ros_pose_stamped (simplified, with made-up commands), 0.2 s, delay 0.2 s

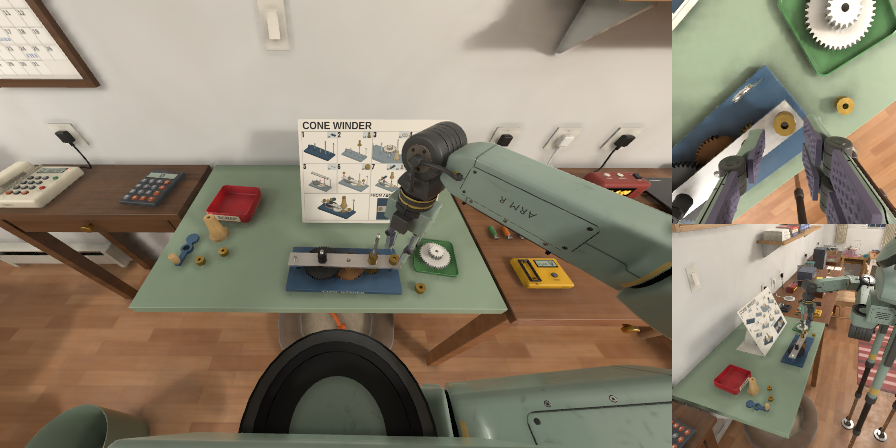R 536 -138 117, 0 0 -100, -66 -75 0, 33. Base. Head 1 49. Camera 234 1 542, 66 1 -75, 1 -100 0
pose: {position: {x: 0.5358, y: -0.1382, z: 0.1173}, orientation: {x: -0.936, y: 0.353, z: 0.000, w: 0.001}}
gripper: {position: 0.0334}
base: {forward: 0.0000, left: 0.0000, turn_left: 0.000}
head: {pan: 0.015, tilt: 0.854}

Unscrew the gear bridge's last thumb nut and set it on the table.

pose: {position: {x: 0.5358, y: -0.1382, z: 0.1033}, orientation: {x: -0.935, y: 0.354, z: -0.001, w: 0.001}}
head: {pan: 0.013, tilt: 0.854}
